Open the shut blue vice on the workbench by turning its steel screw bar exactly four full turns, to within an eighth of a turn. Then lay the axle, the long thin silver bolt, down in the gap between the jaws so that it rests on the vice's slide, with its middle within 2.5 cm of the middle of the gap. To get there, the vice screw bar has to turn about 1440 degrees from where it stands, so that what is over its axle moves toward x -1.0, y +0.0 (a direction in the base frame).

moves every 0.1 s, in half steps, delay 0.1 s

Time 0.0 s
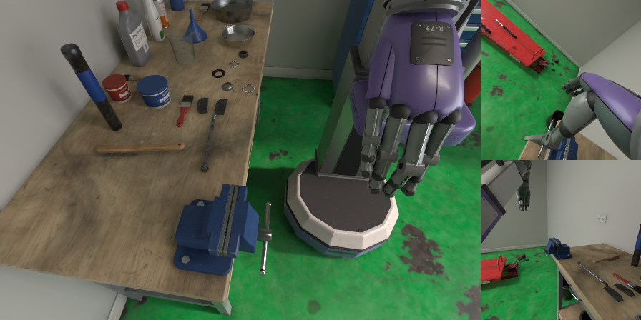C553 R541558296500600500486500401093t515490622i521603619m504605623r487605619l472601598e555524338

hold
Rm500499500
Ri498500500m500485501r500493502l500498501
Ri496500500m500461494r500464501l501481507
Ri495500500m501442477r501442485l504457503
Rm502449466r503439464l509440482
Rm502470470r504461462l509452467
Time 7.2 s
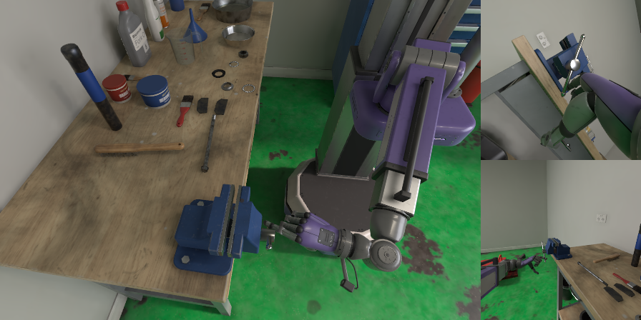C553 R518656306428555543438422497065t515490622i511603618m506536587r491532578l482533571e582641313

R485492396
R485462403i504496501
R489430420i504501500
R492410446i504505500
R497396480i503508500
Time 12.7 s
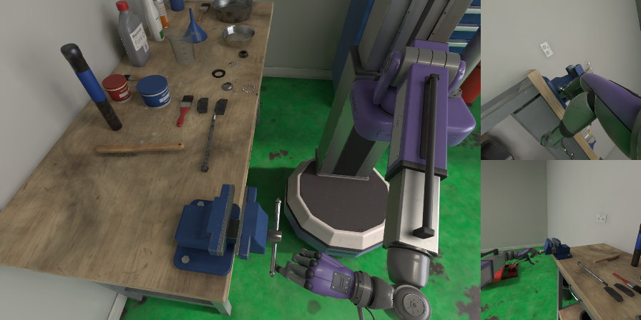C553 R518647283429556543437423498054t515490622i517582622m506536587r491532578l482533571e581636289

R505400542i501515498
R507416573i500518497
R509442595i500522496
R508474610i498526496
R507504614i496527496
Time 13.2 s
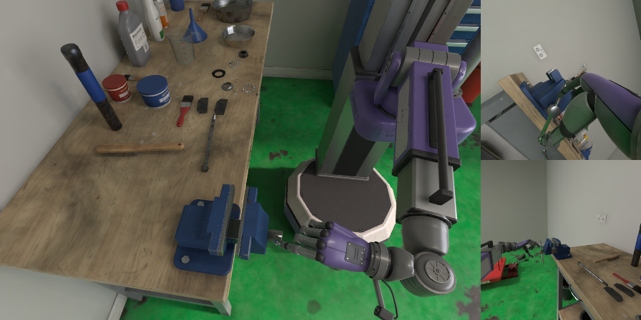C553 R522629293428556541437423496053t515490622i522579622m506536587r491532578l482533571e584619298

R501536607i494525495
R496554588i493525494
R502560553i495509496
R509544525i495499499
R513518509i495493502
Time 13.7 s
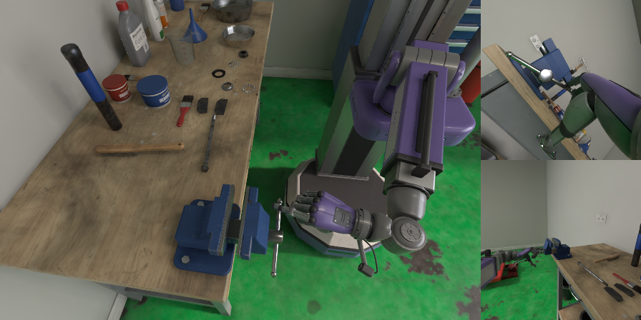C553 R523638312428556542437422496069t515490622i516611615m506536587r491532578l482533571e587626318

R523496500i497489504
R539482492i499487505
R543482491i501487504
R528488495i502496502
R510496499i503504500
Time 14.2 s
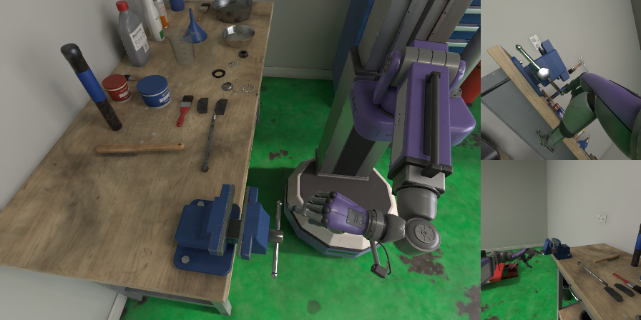C553 R530637311429556542437422497061t515490622i513596620m506536587r491532578l482533571e592626318

Ri502507499
Ri501505499
hold
hold
hold
R498498501
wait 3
R494488508499502496500t500503500i500498501
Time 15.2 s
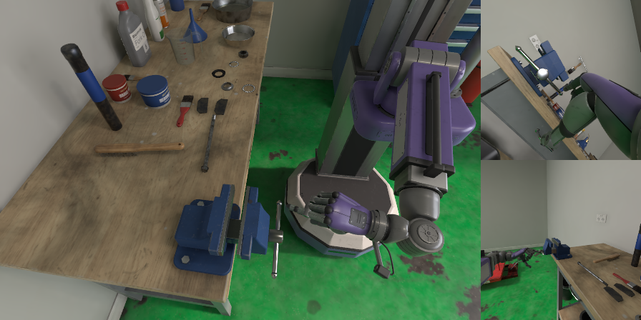C553 R530637311429556542437422497065t515490622i515603619m506536587r491532578l482533571e593625317

R485476521497504490500t500507500i500495502
R462458543495508481500t500510500i500492502
R438448564490510472500t500511500i500490503
R418450580488512464500t500509498i500490498
R406464589487510460500t500511490i500491494
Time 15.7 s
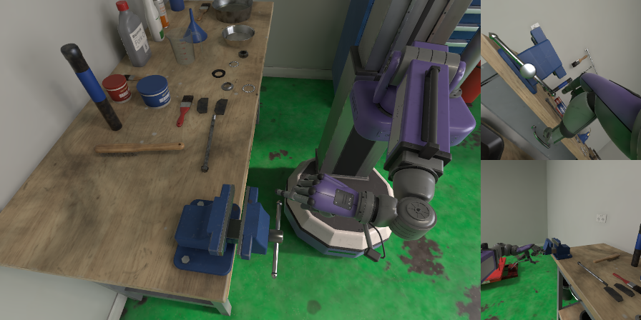C553 R522629320440567543427432504048t515501622i515593621m506536587r491532578l482533571e587615322

R400480593485506460500t500511487i500491489
R397492597484504463500t501509488i501491486
R400502601483500465500t501508492i501491490
R402508607483498467500t501509494i501490494
R409510611480494470500t501510496i501490498
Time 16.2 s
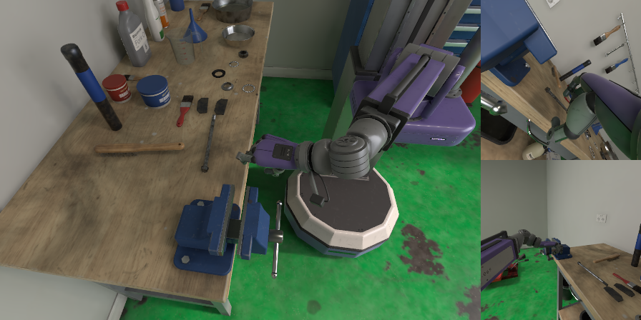C553 R500627342467587535410460514025t516517607i516578606m506536587r491532578l482533571e563598339

R417508615478492473500t500504499i500498499
R422506620477490475500t501511497i502490496m500499497r500499497l501499497
R427504623477488477500t500501500i500497500m500500501r500500499l501500500
R430504626477488477500t500501500i500500501m500500501l500500501
R434506625478488479500t501505498i501494498m500500499r500499499l501500500
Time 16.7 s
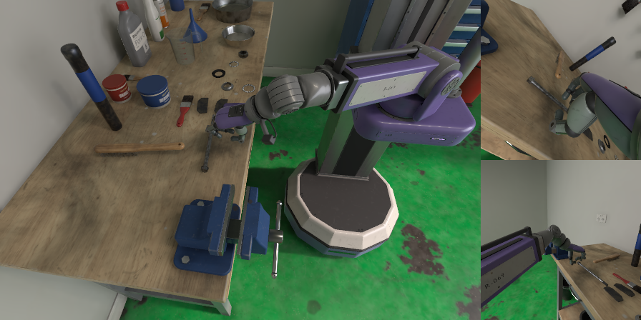C553 R482630368486597517402484512009t517528604i518567604m506536586r492531577l482532569e541591367

R436508618478488481500t500499500i500501500m500501500r500500501l500500501
R443516604479490483500t500499500
R456528576484494488500i499504502m500500501
R475538546492496492500m500500501
R490534517
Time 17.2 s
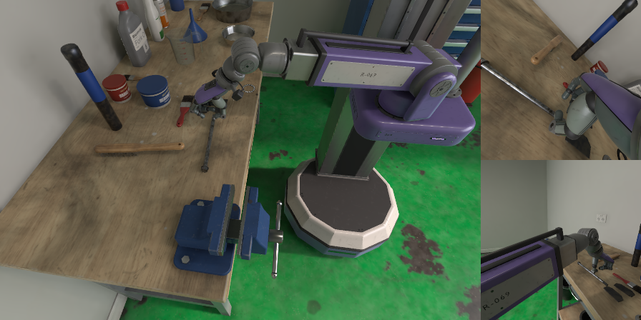C553 R469634392500600501400499505011t517527604i517569605m506537586r492531578l482532571e523588396

R497524505
R500512500
hold
R502500499
hold
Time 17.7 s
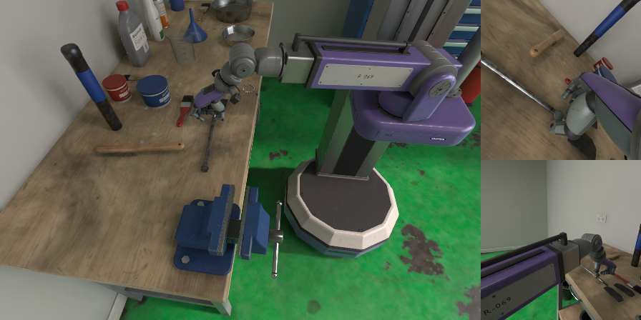C553 R468639393500600500400500504011t517527604i517569605m506537587r492531578l482532571e521593398

hold
hold
hold
R503498497
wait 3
R502500499
R502510499
R504522499
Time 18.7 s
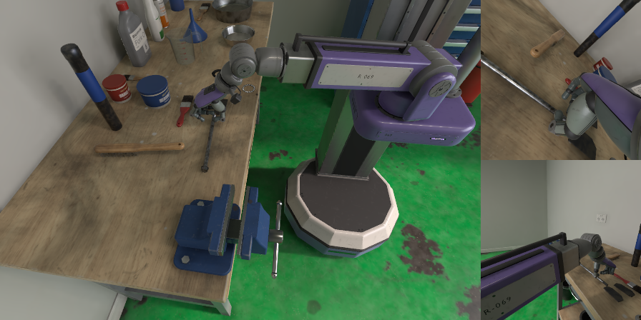C553 R469639393500600500400500504011t517527604i517569605m506537587r492531578l482532571e521592398

R506528498498502501500
R506526498
R502520499
R500516500
R500512500
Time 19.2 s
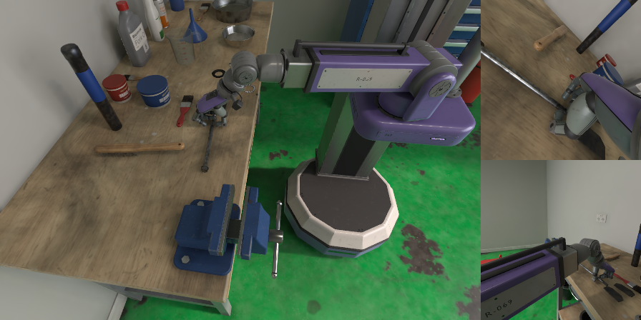C553 R470644393500600499400500505011t517527604i517569605m506537587r492531578l482532571e522597398

R502508499
hold
hold
Rt500501500i500500501
R502504499t500505500i500496501
hold
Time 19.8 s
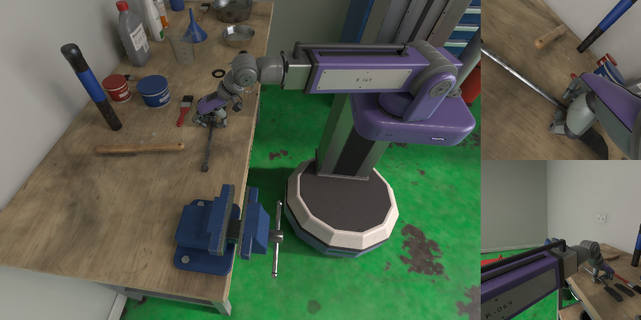C553 R469645393499600499400499505011t517527604i518569604m506537587r492531578l482532571e522598398

hold
Ri500496500
R502502499t500497500i500496500
Rt500496500
Ri500496500
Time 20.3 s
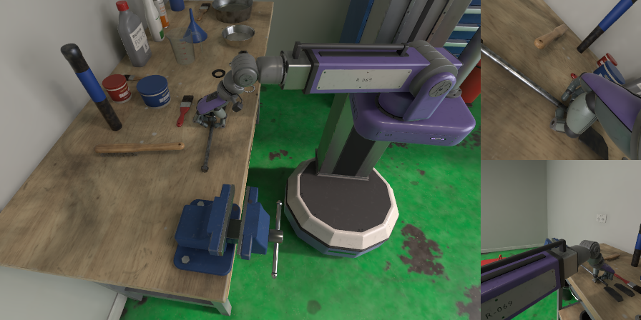C553 R469646393500600499400500505004t517531604i518564604m506537587r492531578l482532571e522598398

Ri500496500
hold
R502502499i500496500
Ri500496500
Ri500496500
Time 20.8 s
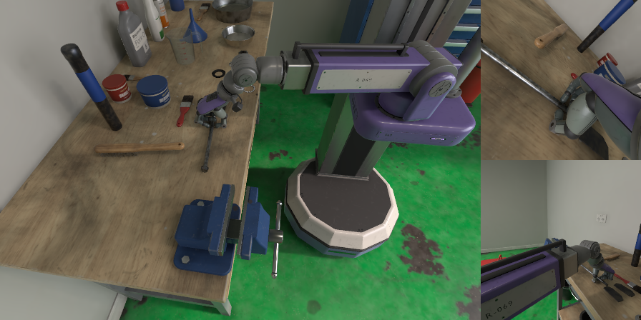C553 R469646393500600499400500505005t517528604i519559603m506537587r492531578l482532571e522598398

R502502499i500498500
Rt501508498i501493496m500499498r500499498l501500499
Rt502517493i503487490m500498496r500499496l502499497
Rt503524488i505482484m500498496l502499496
R499502498t502521490i504483486m500498496r500499496l502499496
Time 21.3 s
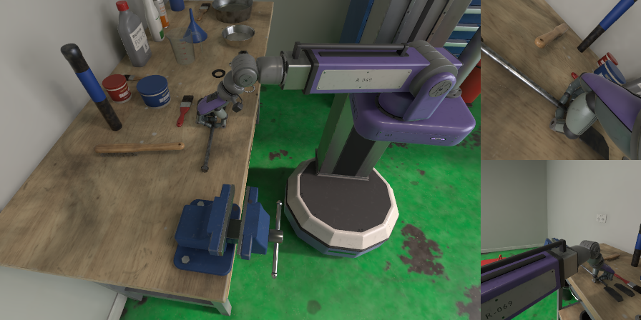C553 R470646393500600499400500505000t518532602i520553602m507536585r492531577l482532569e522598398

R499502498t502521488i504481484m500498496r500499496l502499496
Ri505481484m500498496r500499496l501499496
Rt502520486m500499496r500499496l501499496
Rt502520485m500499496r500499496l501500497
R499498498498500501500t502520484m500499496r500499496l501500497
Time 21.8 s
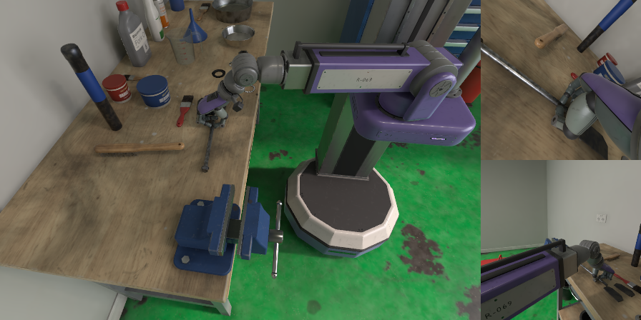C553 R470645393500600499400500505000t518535605i520554602m507533579r492529572l484530563e522598398

R498492499496500501500m500499496r500499496
R498486501488500501500m500499496r500499496l500500498
R499478502478500502500
R501476502468500502500t502519483m500500497r500500496l500501499
R502480501461500502500
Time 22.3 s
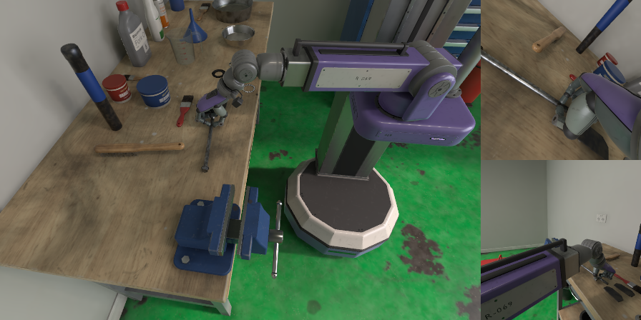C553 R469643393499600492400500505000t518536606i519554603m507532573r492528567l483530558e523597401

R502482501457500501500
R501482504455500502500m500501498r499501498l500501500
R502480499457500503500
R505480495459500502500
R510470475466502503500
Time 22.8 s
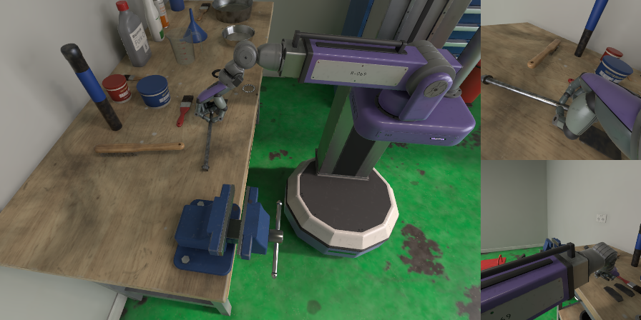C553 R469639392498592460400500505000t517536606i519555604m507532570r492529565l483531557e523597413

R518456450476502502500
R525442423486504504500
R529436407492506502500
R529432399495506503500
R527432398494506502500t502519482r500500498l501500500
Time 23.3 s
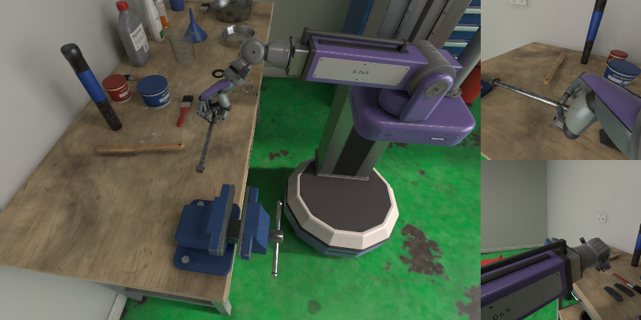C553 R473628379495583445400499508000t518536606i519555604m507533570r492529565l483531557e529593408

R527434398494504502500
R529436397494504502500
R533438396
R536442393496500501500
R539452390
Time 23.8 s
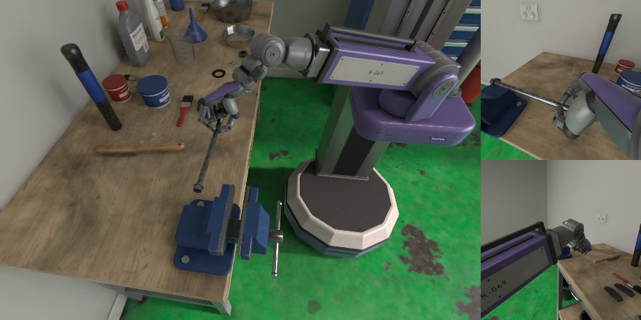C553 R480613355491582443401498512000t518536606i519555604m507533570r492529564l483531556e535582388

R543464389499498498500
R548480390501496498500
R550498394503496497500
R545512412505496497500
R533516437
